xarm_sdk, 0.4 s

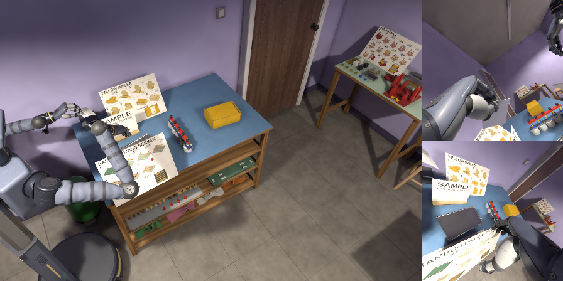R 497 -201 1215, 0 0 -100, 98 18 0, 80, tips 15 -1 125, 21 95 126, 4 94 125, -13 95 122, -28 95 107. L 547 158 1202, 73 -49 -47, -39 27 -88, 0, tips 15 -41 123, 21 -51 125, 5 -52 124, -12 -50 121, -28 -49 109. Base. Camera -168 -1181 2397, 57 35 -74, 52 -85 0
right.set_servo_cartesian([497.2, -201.5, 1215.0, 179.8, 0.1, 100.1])
right.set_gripper_position(710)
right.move_thumb(14.9, -0.7, 124.6)
right.move_index(21.0, 94.6, 125.8)
right.move_middle(4.2, 94.3, 125.4)
right.move_ring(-12.6, 94.7, 121.6)
right.move_little(-27.8, 95.5, 106.8)
left.set_servo_cartesian([547.1, 158.3, 1202.3, -118.1, 0.1, -124.2])
left.set_gripper_position(0)
left.move_thumb(15.0, -40.6, 123.0)
left.move_index(21.3, -51.3, 124.7)
left.move_middle(4.7, -52.3, 124.5)
left.move_ring(-12.4, -49.7, 121.1)
left.move_little(-27.8, -49.4, 109.0)
base.move(0.0, 0.0, 0.0)

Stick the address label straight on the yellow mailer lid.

right.set_servo_cartesian([497.4, -201.2, 1224.0, 179.8, 0.1, 100.1])
right.set_gripper_position(708)
right.move_thumb(15.0, -0.7, 124.6)
right.move_index(21.0, 94.7, 125.8)
right.move_ring(-12.6, 94.9, 121.6)
right.move_little(-27.7, 95.3, 106.7)
left.set_servo_cartesian([547.0, 158.3, 1211.3, -118.1, 0.1, -124.3])
left.set_gripper_position(3)
left.move_thumb(16.9, -49.6, 119.9)
left.move_index(20.5, -44.3, 121.8)
left.move_middle(4.8, -48.7, 122.7)
left.move_ring(-12.4, -50.1, 121.1)
left.move_little(-27.9, -49.4, 109.0)
base.move(-0.1, 0.0, 0.0)
